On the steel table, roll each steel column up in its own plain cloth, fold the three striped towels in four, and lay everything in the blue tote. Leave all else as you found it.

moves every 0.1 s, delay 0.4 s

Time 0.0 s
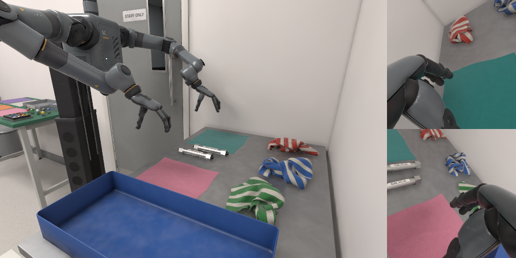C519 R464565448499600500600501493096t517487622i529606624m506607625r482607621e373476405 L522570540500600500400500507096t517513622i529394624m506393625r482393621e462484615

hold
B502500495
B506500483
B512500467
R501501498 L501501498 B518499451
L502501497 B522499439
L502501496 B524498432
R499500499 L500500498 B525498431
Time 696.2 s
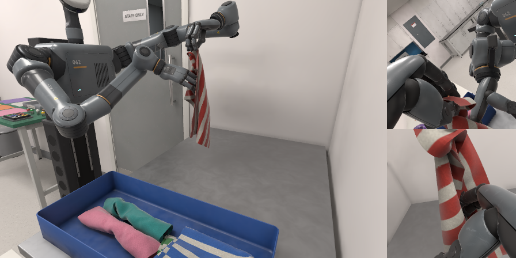C519 R501530480552564556574500433065t517506624i527588625m506588625r484588621e405549416 L503493474470593478574537556000t518457621i525441624m506442624r487447621e476475553

R499500500
R497500498501499499500
R494500495502498499500i500499500r500498500e492502492
R493500493502498499500m500499500r500499500
R493500492502498498500m500499500r500498500
R493501492502497498500t500504500i500498500r500495500
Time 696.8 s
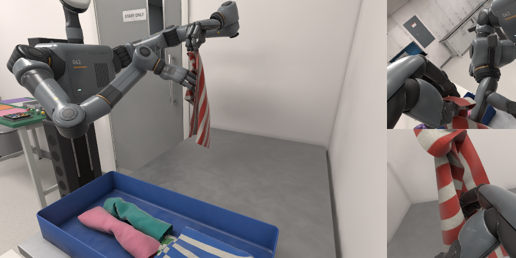C519 R501530480552564557574500433065t517506624i527588625m506588625r484588621e405549416 L503493474470593478574537556000t518457621i525441624m506442624r487447621e476475553

R493501492501497498500t500501500i500499500m500499500r500499500
R493501492501498499500t500503500i500498500m500499500r500496500
R493501491502498499500t500508500i500495500m500496500r500496500
R493501491502498499500t500502500i500498500m500499500r500498500
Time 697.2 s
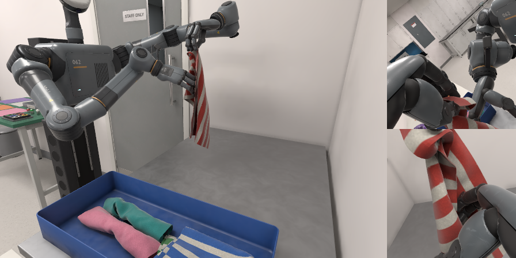C519 R498530477551561560576500435065t517506624i527587625m506587625r484586621e399552412 L503493473470593478574537556000t518457621i525441624m506442624r487447621e476475553

R493501490502498498500t500508500i500495500m500497500r500497500
R493502490502497498500t500498500i500501500r500502500
R493503489502497499500t500499500i500499500m500497500r500501500
R493503488502498499500t500498500
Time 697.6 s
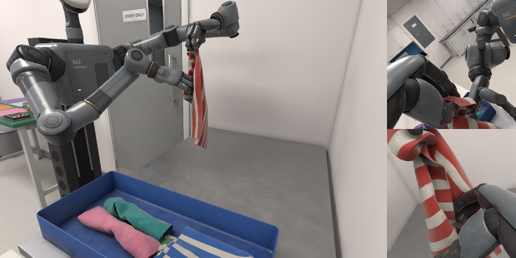C519 R495530474550559564578500438056t517511624i527583625m506585625r484581621e394554409 L503493474470593478574537556000t518457621i525442624m506442624r487447621e476475553

R493504489502498499500t500501500i500498500m500497500r500498500e484502490
R493504488502498498500t500503500m500499500r500495500
R493503488501498499500t501510499i500495500m500498500r501494500
R495502493501498499500t500502500i500498500r500498500
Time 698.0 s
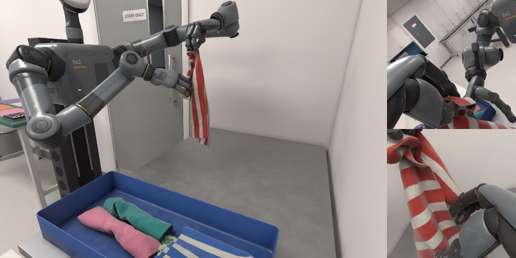C519 R492531470549556567580500441054t517512624i527582625m506583625r484582621e389555407 L503493474470593478574537556000t518457621i525442624m506442624r487447621e476475553

Rt500498500i500501500m500499500r500502500
R500500500500500500500i500502500
Ri500501500
hold
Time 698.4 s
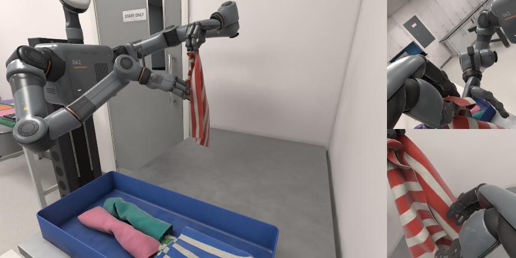C519 R489532465548553570582500443049t517515624i527580625m506581625r485578621e382556403 L503493474470593478574537556000t518457621i525442624m506442624r487447621e476475553

hold
hold
hold
hold
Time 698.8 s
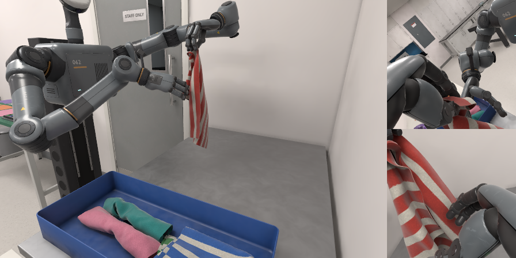C519 R489533464548553570583500444050t517514624i527580625m506580625r484580621e381556403 L503493474470593478574537556000t518457621i525442624m506442624r487447621e476475553

hold
hold
hold
hold
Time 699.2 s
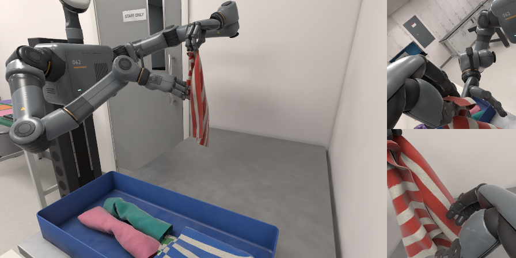C519 R489533464548553570583500444050t517514624i527580625m506580625r484580621e381556403 L503493474470593478574537556000t518457621i525442624m506442624r487447621e476475553

hold
hold
hold
hold
